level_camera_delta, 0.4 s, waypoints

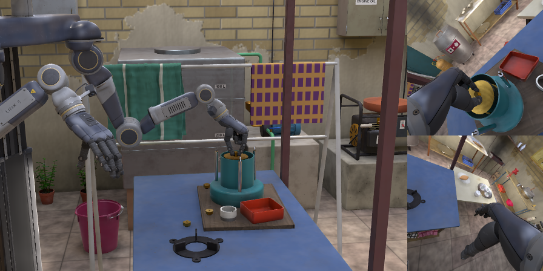R -253 403 1226, 0 100 0, 88 0 -48, 96, tips 15 -12 123, 21 106 124, 4 106 125, -13 107 122, -28 104 102. L 115 544 1821, 0 100 0, -100 0 4, 3, tips 15 -32 124, 16 -55 126, 7 -44 66, -10 -41 58, -21 -41 53. Base. Camera 735, 0 26 97, 100 1 0

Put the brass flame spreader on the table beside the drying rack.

R500500500500500500500 L500483500500500500497t501494498i501507498m500499499r499498498l500499499 B500500500
